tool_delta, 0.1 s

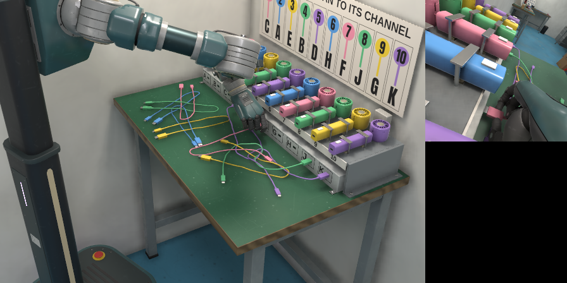R 147 867 1387, 23 97 12, 44 1 -90, 3, tips 15 34 105, 18 60 108, 7 45 63, -10 43 55, -22 42 50. Base. Camera 892, 0 55 83, 100 0 0

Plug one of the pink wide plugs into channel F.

R503500500500500500497t501510495i502488494m500500500r500500500l501499501 B500500500
